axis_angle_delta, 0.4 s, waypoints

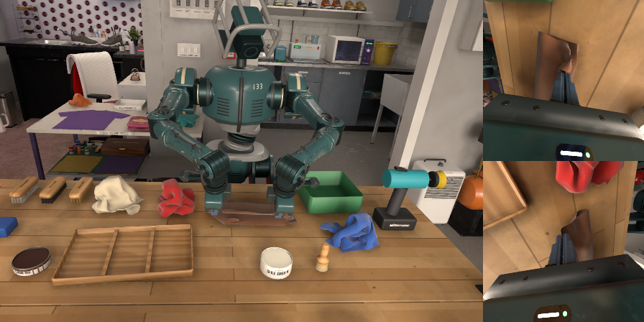R 521 -77 49, -40 0 -92, -92 1 40, 2. L 520 115 44, -41 1 -91, 91 -1 -41, 2. Base. Camera 1350 -55 604, -90 5 -43, 3 100 6

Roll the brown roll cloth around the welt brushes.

right position: 0.0 0.0 0.0; gripper: 0.0
left position: 0.0 0.0 0.0; gripper: 0.0
base: 0.0 0.0 0.0
